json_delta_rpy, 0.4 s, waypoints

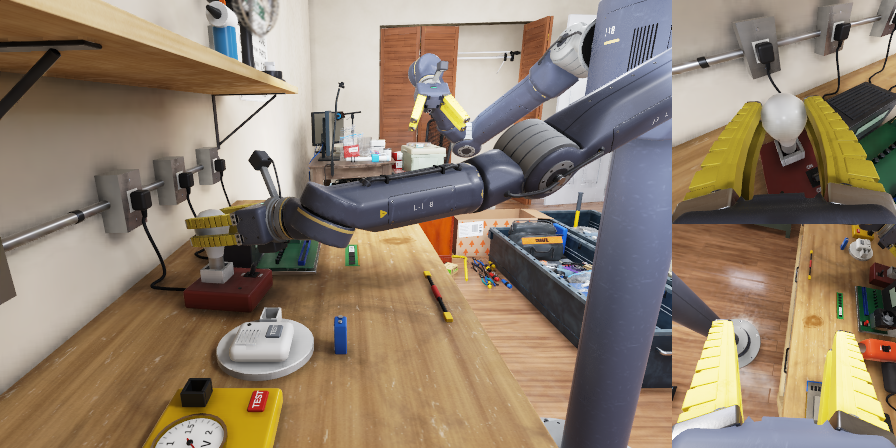R 423 -223 268, 5 76 -65, 100 -5 2, 110. L 953 182 130, 82 -54 -20, -55 -83 0, 51. Camera 787 837 317, -7 -96 -28, -100 8 -2

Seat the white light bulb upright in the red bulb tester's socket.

{"right": {"position": {"x": 0.0, "y": -0.1, "z": 0.0}}, "left": {"position": {"x": 0.6, "y": -0.3, "z": -10.8}, "grip": 0.41}}
